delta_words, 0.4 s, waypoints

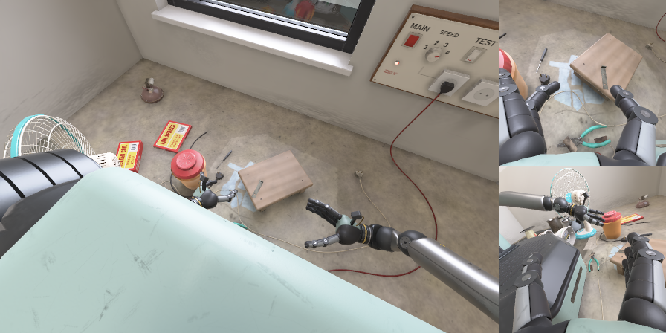R 202 694 179, -97 7 23, 24 25 94, 126, tips 0 -75 145, 23 74 147, 0 74 147, -23 74 147. L -108 763 341, 47 56 68, 86 -14 -48, 80, tips 0 54 145, 23 -102 130, 0 -44 147, -23 -102 130. Camera 983, 0 87 49, 100 0 0

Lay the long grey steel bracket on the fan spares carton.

R right 0 tipaway 0 L right 69 down 24 away 19 tipnear 9 ccw 2 tipleft 15 close 30t500487500i500500500m500519500r500500500
